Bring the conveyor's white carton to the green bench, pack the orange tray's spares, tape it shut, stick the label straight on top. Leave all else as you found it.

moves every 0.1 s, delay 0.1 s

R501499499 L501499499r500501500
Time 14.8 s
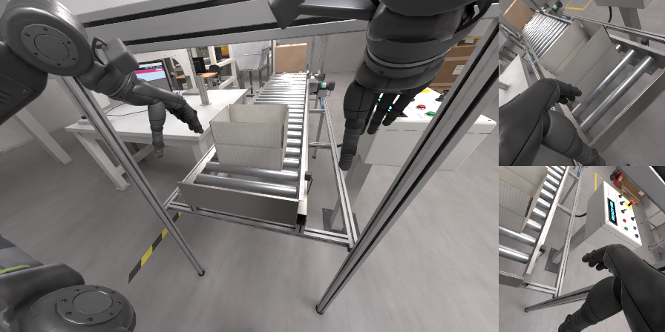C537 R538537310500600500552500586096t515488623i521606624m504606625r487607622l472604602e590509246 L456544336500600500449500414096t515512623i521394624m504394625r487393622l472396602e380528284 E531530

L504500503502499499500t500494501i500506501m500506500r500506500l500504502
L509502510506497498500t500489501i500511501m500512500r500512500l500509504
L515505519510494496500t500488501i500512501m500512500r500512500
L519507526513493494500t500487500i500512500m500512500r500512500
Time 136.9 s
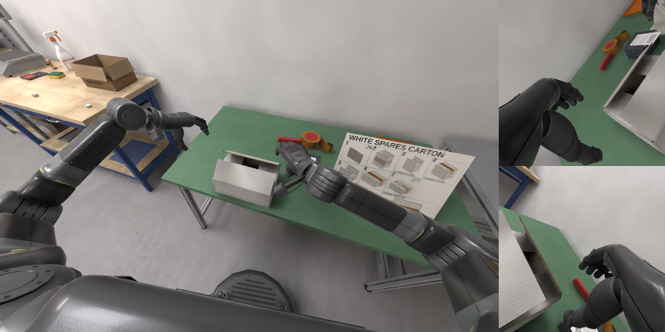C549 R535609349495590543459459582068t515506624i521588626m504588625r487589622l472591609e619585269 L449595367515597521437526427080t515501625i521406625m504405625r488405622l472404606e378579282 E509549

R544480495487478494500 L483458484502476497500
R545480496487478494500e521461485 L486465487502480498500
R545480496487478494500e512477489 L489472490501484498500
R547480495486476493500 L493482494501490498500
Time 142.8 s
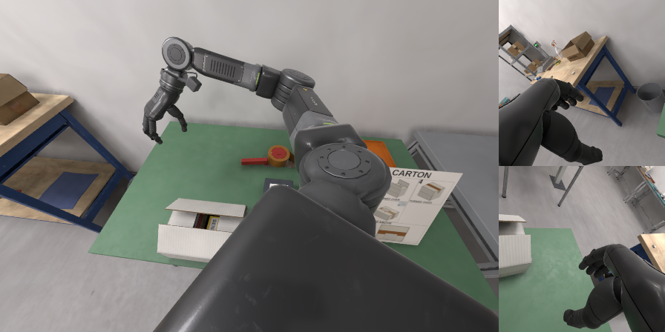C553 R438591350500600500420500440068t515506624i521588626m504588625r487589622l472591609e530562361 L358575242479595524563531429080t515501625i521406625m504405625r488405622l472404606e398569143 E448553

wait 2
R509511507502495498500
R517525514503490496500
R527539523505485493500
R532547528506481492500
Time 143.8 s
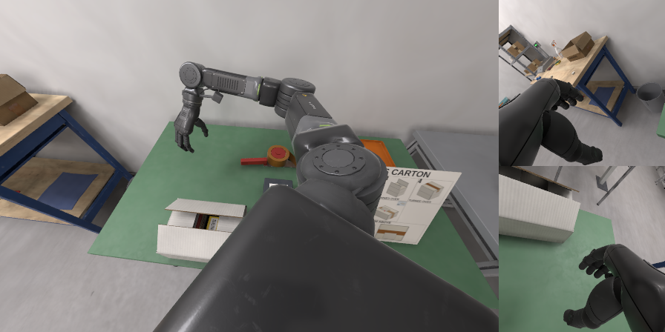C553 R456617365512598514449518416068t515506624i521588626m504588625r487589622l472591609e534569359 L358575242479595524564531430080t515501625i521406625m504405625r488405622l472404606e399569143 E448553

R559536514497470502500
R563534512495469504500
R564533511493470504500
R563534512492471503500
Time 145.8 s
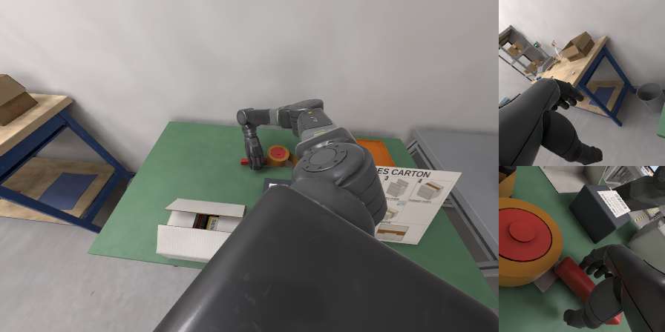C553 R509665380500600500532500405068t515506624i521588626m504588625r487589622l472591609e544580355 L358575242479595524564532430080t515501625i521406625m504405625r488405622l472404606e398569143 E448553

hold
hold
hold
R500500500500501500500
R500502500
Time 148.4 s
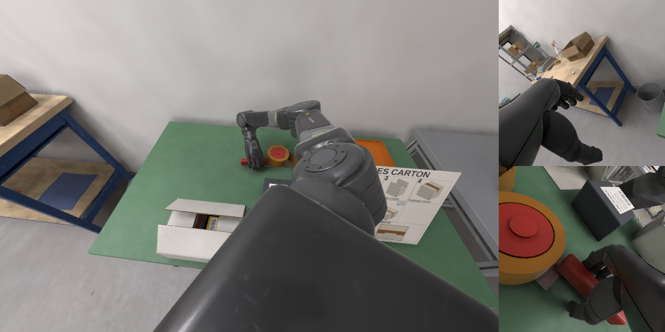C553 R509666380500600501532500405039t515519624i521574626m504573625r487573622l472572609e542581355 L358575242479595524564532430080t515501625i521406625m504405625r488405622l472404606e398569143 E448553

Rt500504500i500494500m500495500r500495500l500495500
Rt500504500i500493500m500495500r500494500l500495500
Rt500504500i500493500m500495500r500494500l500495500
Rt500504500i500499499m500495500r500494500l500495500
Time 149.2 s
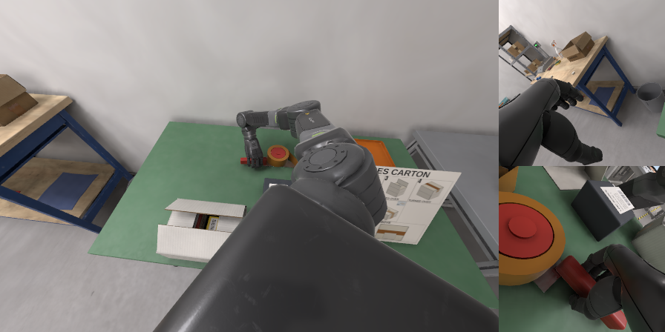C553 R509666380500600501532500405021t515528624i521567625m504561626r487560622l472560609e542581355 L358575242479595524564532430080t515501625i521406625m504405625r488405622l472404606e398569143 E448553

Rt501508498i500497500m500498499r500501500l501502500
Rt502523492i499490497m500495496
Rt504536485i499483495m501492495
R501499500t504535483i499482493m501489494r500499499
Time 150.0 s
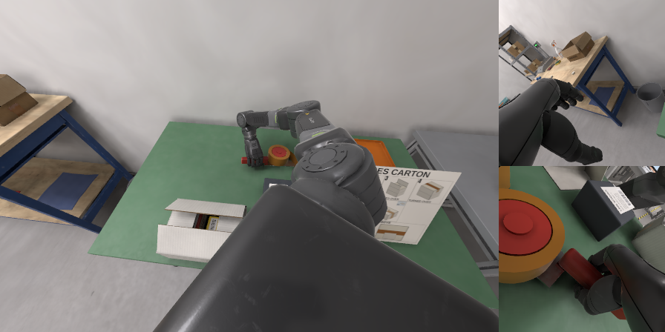C553 R509667380500600501532500405000t517545620i520561623m505551622r488554620l472559609e542581355 L358575242479595524564532430080t515501625i521406625m504405625r488405622l472404606e398569143 E448553

Rt500521490i499482494m500496499r500499500
hold
Rt500522489i499481493m500495498r500499500
Rt500523489r500498500
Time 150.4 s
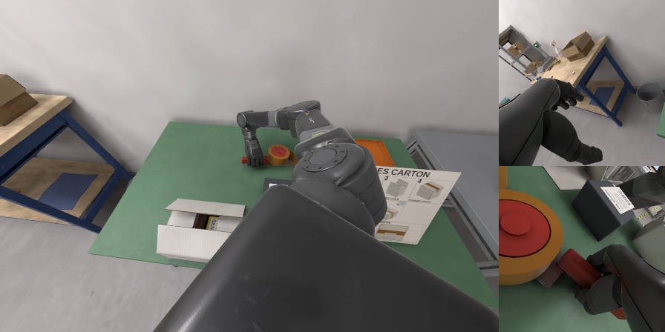C553 R509666380501600501532500405000t517544621i522560624m504550622r488552620l473559609e542581355 L358575242479595524564532430080t515501625i521406625m504405625r488405622l472404606e398569143 E448553

hold
hold
Rt500525488m501490493r501488493l504488495
Rm501490492r502486492
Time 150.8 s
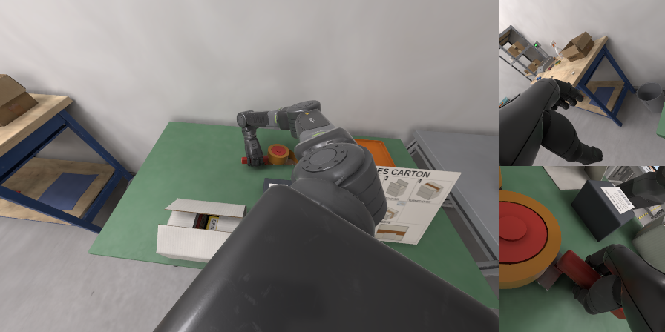C553 R509666380501600501532500405000t517543621i523558623m504548622r488551620l473559609e542581355 L358575242479595524564532430080t515501625i521406625m504405625r488405622l472404606e398569143 E448553

Ri497484494r502487491
Rr503488490l503497499
Rr502488490l503499500
Rt500522488r500488490l502500500
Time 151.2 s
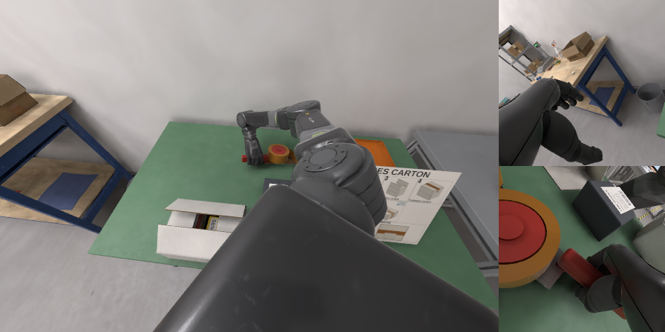C553 R509666380501600501532501405000t516546621i521555623m505542617r490538611l476550605e542581355 L358575242479595523564532430080t515501625i521406625m504405625r488405622l472404606e398569143 E448553

Rr500489489l502499499
Rr500489489l502495497
hold
hold
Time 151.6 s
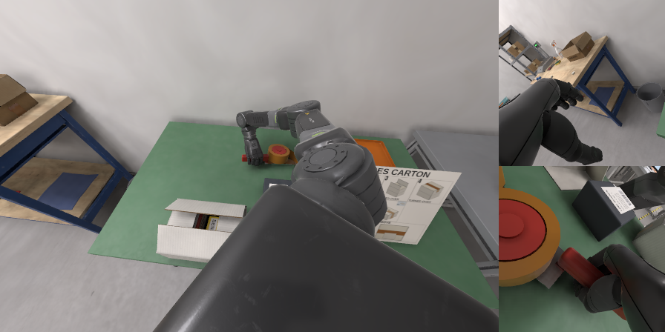C553 R509666380501600501533501406000t516546620i521554623m505542617r490535607l477547604e542581355 L358575242479595524564532430080t515501625i521406625m504405625r488405622l472404606e398569143 E448553

Rt511486501i500499500m500499500r500501501l501502501
Rt513482500m500499500r500501501
Rt514482500m500501500
Rt512480499i500501500m500501500
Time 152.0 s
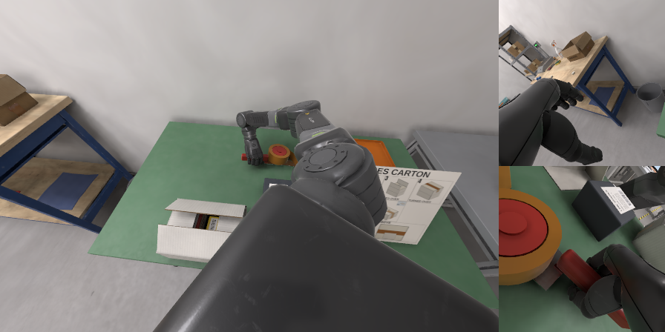C553 R509666380501600501532501405000t527533621i521553623m505541617r490535608l478547604e542581355 L358575242479595524564532430080t515501625i521406625m504405625r488405622l472404606e398569143 E448553

Rt511491499
Rt509498500
Rt506504500
hold
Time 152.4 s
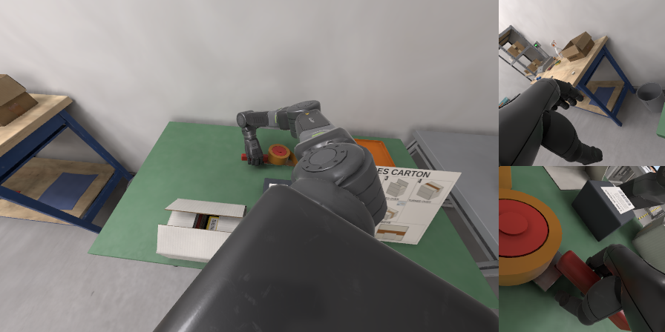C553 R509666380501600501532500405011t540522620i521554623m505542617r490536608l478548604e542581355 L358575242479595524564532430080t515501625i521406625m504405625r488405622l472404606e398569143 E448553

Rt502502499
Rt502501499
Rt503501499
Rt503500499
Rt503500500
Rt502500500i499486493m501493492r501494492l503491494
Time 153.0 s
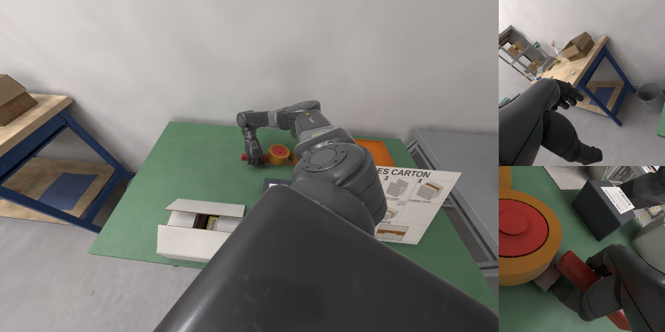C553 R509667380501600501532500405008t544525619i521554623m505542617r490536608l478548604e542581355 L358575242479595524564532430080t515501625i521406625m504405625r488405622l472404606e398569143 E448553

Rm501488489r501493492l504489493
Ri499486492m500489489l504490493
Ri499492493m500490488l504491492
Ri499494495m500494491l505492491
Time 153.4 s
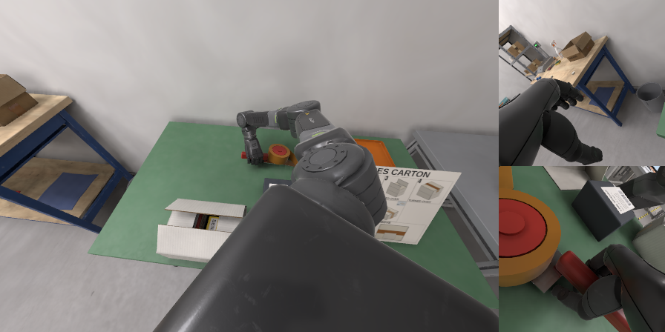C553 R509667380501600501532500405000t546525619i520541616m506532606r491529601l480538598e542581355 L358575242479595524564532430080t515501625i521406625m504405625r488405622l472404606e398569143 E448553

Ri499495495m500496493l505492491
Rt502500498i499497495m500497492l504495492
Rt502499498m500497492
Rt501499496i500499496m500497491l503496493
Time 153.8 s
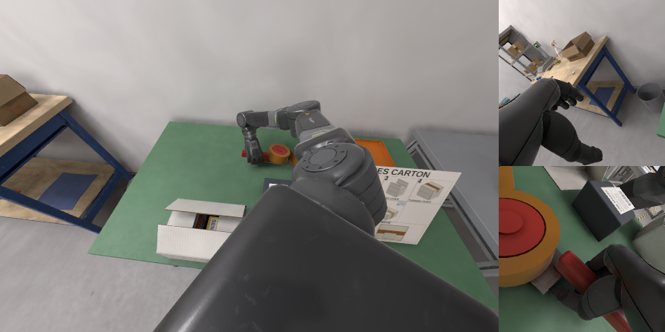C553 R509666380501600501532500405000t548525618i519533607m505526596r491529600l482530590e542581355 L358575242479595523564532430080t515501625i521406625m504405625r488405622l472404606e398569143 E448553

Rt503497497i500498496m499497491l503495491
Rt503497498i500498495l502494490
Rt504500498i500498495m499499493l502495490
hold
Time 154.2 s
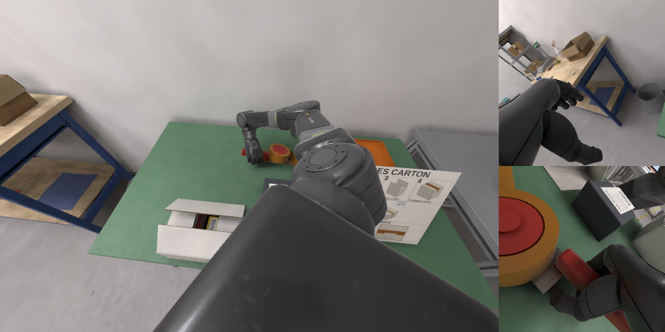C553 R509666380501600501532500405000t551522615i519531603m505525591r491529600l484527584e542581355 L358575242479595524564532430080t515501625i521406625m504405625r488405622l472404606e398569143 E448553

Rt489501507i501501497m501505500r500502498l499505501
Rt484512507i500499496m501502497r501494491l501501497
Rt482512506i500499495m502501496r501494490l501501496
Rt490509502i499499494m502498492r501494490l503497493
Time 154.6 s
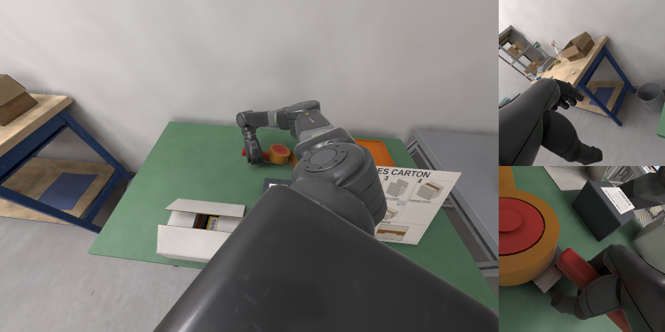C553 R509666380501600501533500405000t544523620i519531598m505529592r491528597l483530585e542581355 L358575242479595523564532430080t515501625i521406625m504405625r488405622l472404606e398569143 E448553

Rt502503500i499499494m502497491r500498493l503497492
Rt508500499i499498493m501497491r500499494
Rt507500499i499496491r500499494
Rt505500499i499496492r500499494
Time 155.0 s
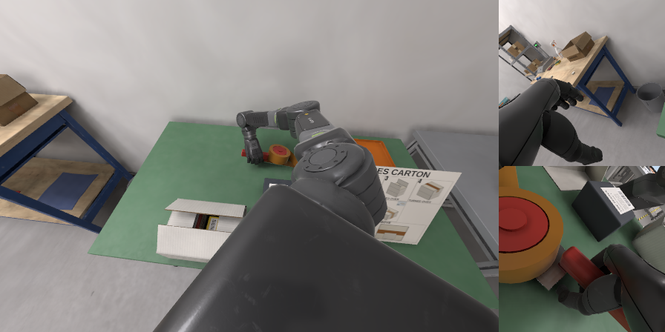C553 R509666380501600500533500405000t544529620i519531593m506529590r492524588l482530583e542581355 L358575242479595523564532430080t515501625i521406625m504405625r488405622l472404606e398569143 E448553

R500499499500501501500
hold
hold
Rt498489502i501500496m499502496r499504499l501501497
Rt497502502i501500495m499499492r500500495l502498493
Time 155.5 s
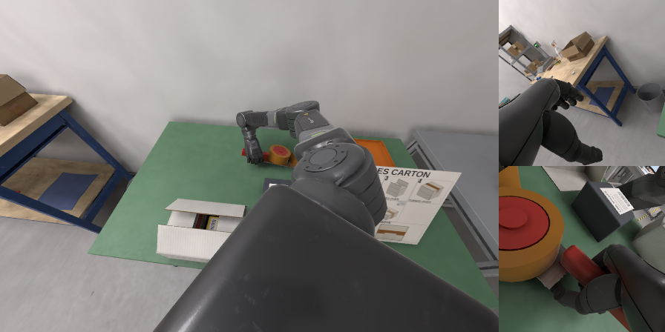C553 R509666380501600500532499405000t548528620i518530591m506529588r492523586l482529580e542581355 L358575242479595523564532430080t515501625i521406625m504405625r488405622l472404606e398569143 E448553

Rt498512501m499498494r500500494
Rt501516498m500498495r500499493
Rt503510498m500498495r500500494l502499496
Rt504502499i500500497m500499494r500500494
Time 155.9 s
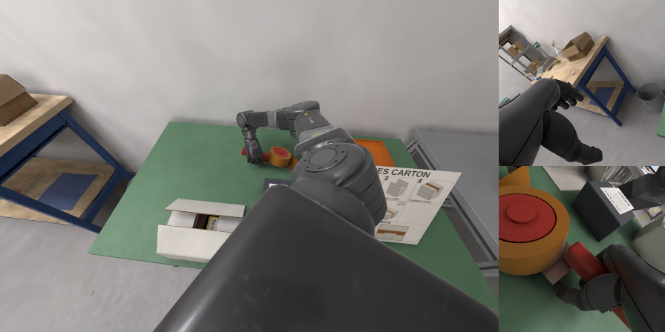C553 R509667380501600500532499405000t547533621i519531588m505530585r492524582l482529577e542581355 L358575242479595523564532430080t515501625i521406625m504405625r488405622l472404606e398569143 E448553

Rr500500494l502500496
Rt501501501r499500494
hold
hold
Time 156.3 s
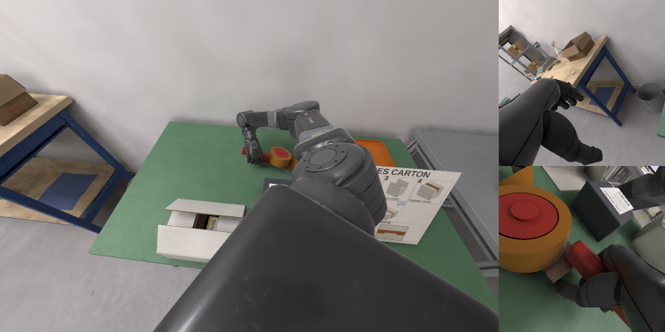C553 R509666380501600500532499405000t552535621i519531586m505530583r492525579l482529575e542581355 L358575242479595523564532430080t515501625i521406625m504405625r488405622l472404606e398569143 E448553

hold
hold
R500487500501502501500
R499474500501504501500
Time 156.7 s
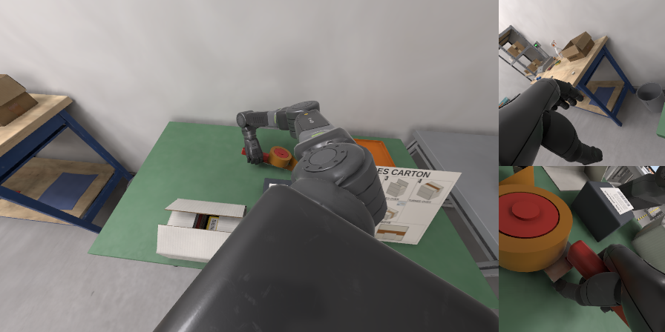C553 R509666380501600500532499405000t552535621i520531586m505530583r492525579l482529575e542581355 L358575242479595523564532430080t515501625i521406625m504405625r488405622l472404606e398569143 E448553

R497461502501507503500
R493454505501509505500t495502502l502500497
R487451510502510510500t490503503m500499495
R481453513503510514500t488504503l502500496
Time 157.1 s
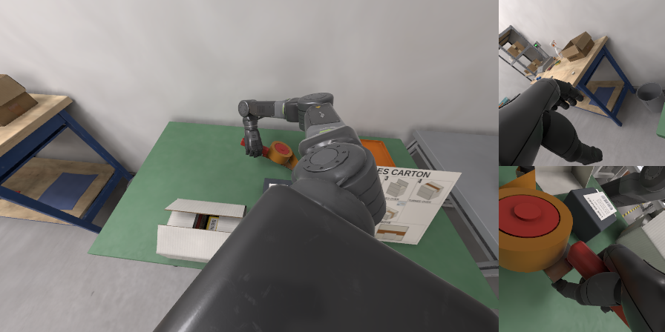C553 R506650382492600502521503402000t547536623i520531586m505530583r492525579l481529574e550573356 L358575242479595523564532430080t515501625i521406625m504405625r488405622l472404606e398569143 E448553

R478456516504510517500t491505501m499500494
R477458515503510517500t497506499l502500496
R477456514503510517500t504506498l502500495
R477453511504510517500
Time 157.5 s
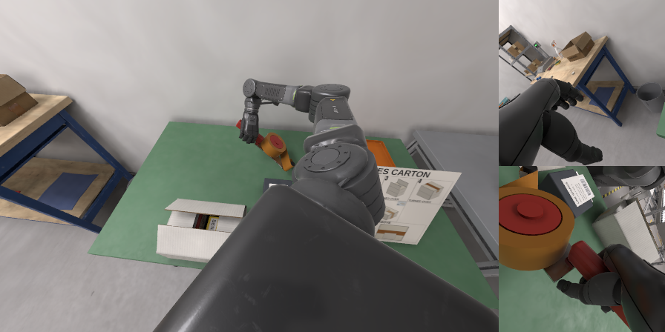C553 R498635388472596508508511401000t543538623i520532586m504530582r491525578l481529574e555568355 L358575242479595523564532430080t515501625i521406625m504405625r488405622l472404606e398569143 E448553

R478449507505510516500e518480497
R477445503505509515500
R477443501505509515500
R476443501506509515500
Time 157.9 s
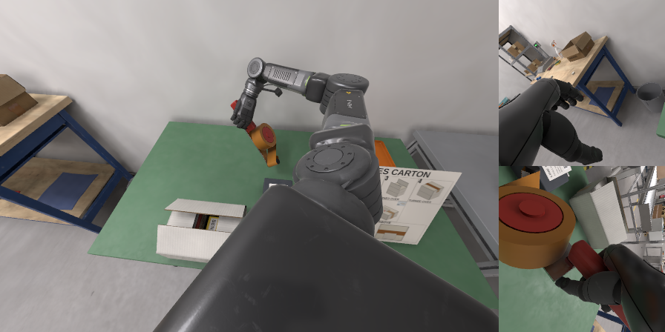C553 R488615391453586519492517402000t547540622i520532586m504530581r491525578l481529573e562561354 L358575242479595523564531430080t515501625i521406625m504405625r488405622l472404606e398569143 E448553

R475446502507508514500
R473451504509507514500
R472458506511505513500
R471463507514503513500
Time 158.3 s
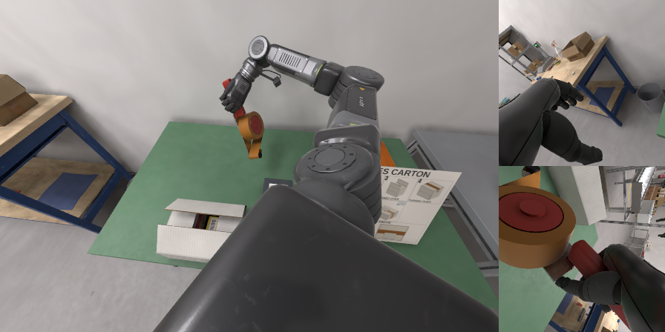C553 R476594394438570535476526406000t547541622i520532586m504530581r491525578l481529573e567557352 L358575242479595523564532430080t515501625i521406625m504405625r488405622l472404606e398569143 E448553

R471466509516502513500
R472466512517503512500
R472463516516505512500
R472458521515507512500
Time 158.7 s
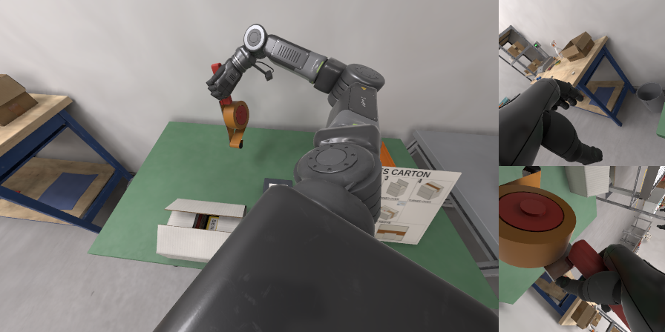C553 R466582399430551550468539414000t547541622i520532586m504530581r491525578l481529573e567556353 L358575242479595523564532430080t515501625i521406625m504405625r488405622l472404606e398569143 E448553

R473455525513508512500
R475454528513509511500e481500508
R480461524511508509500e483498507
R484468518509506507500
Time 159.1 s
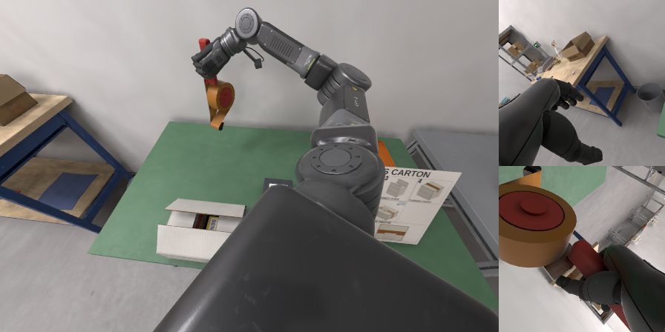C553 R454563411430527566450548428000t547542622i520532586m504530581r491525578l481529573e559557356 L358575242479595523564531430080t515501625i521406625m504405625r488405622l472404606e398569143 E448553

R492481510505504504500
R497490503
Rt500503499
Rt499504500m499500495
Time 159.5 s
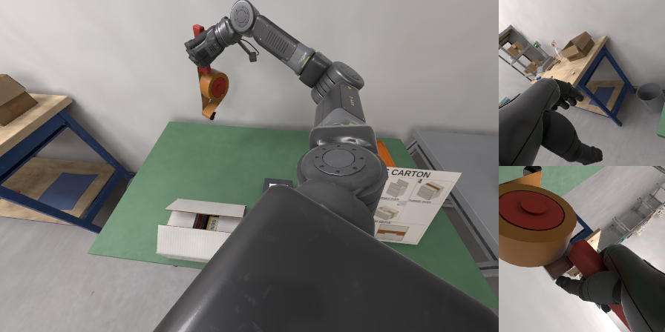C553 R452558414431521569446549431000t547542622i520532586m504530581r491525577l481529573e557557356 L358575242479595523564531430080t515501625i521406625m504405625r488405622l472404606e399569143 E448553

Rt499504500
Rm499500495
Rt497503500
Rt496503500m500500495
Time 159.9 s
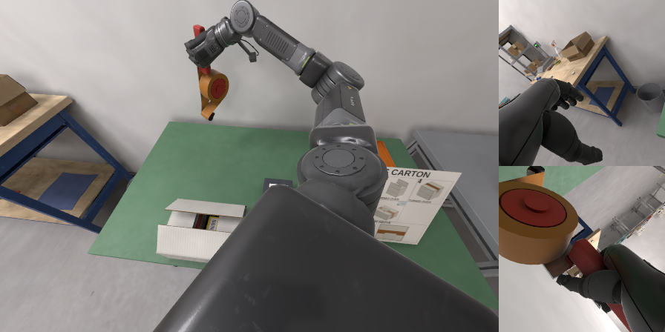C553 R452558414431521569446549432000t546544622i520532586m504531580r492525577l481529573e557557356 L358575242479595523564531430080t515501625i521406625m504405625r488405622l472404606e398569143 E448553

hold
R500498498
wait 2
R501498498t495511494i499499493m502501494r500501495l501500494
Rt496512493
R501498498t497508495
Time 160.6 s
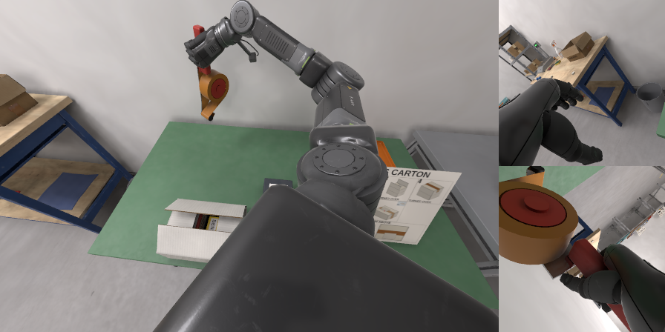C553 R452558414431521569446549432000t542552620i519532584m505531579r492525576l481529572e557557356 L358575242479595523564531430080t515501625i521406625m504405625r488405622l472404606e398569143 E448553

Rt501499499i500498497m501500494r500501495l501499494
Rt503497500
Rt503498498i500499497l501500494
Rt500500497
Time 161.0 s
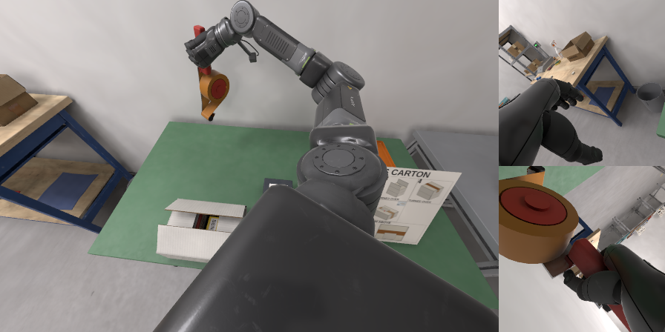C553 R452558414431521569446549432000t544554615i519532583m506531579r492526575l481529572e557557356 L358575242479595523564531430080t515501625i521406625m504405625r488405622l472404606e398569143 E448553

hold
Rt496501499
Rt494502498
Rt493503497
Rt494503496
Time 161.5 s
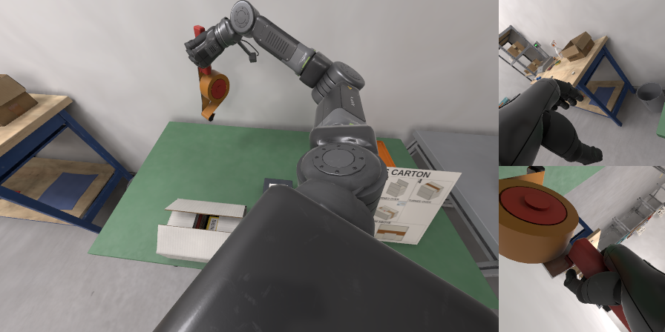C553 R452558414431521569446549432000t539556612i519532582m506531579r492526575l481529572e557557356 L358575242479595523564531430080t515501625i521406625m504405625r488405622l472404606e398569143 E448553

Rt497502496
Rt499501496i500499497 B500502498
B500506493
B499513485
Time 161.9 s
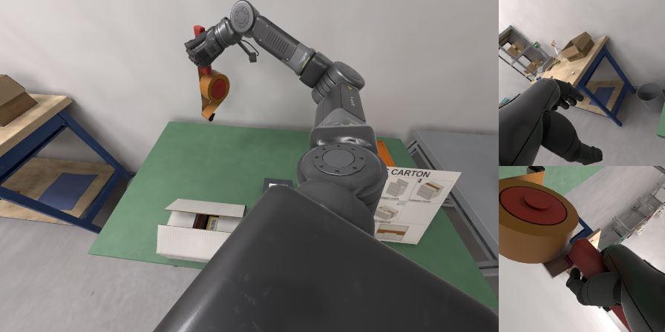C553 R452558413431521569446549431000t536559607i519532582m506531579r492526575l481529572e557557356 L358575242479595523564531430080t515501625i521406625m504405625r488405622l472404606e399569142 E448553

Rt502501496 B499521476
Rt502502494 B499528467
Rt501502493 B499535460
Rt498501496 B499541453
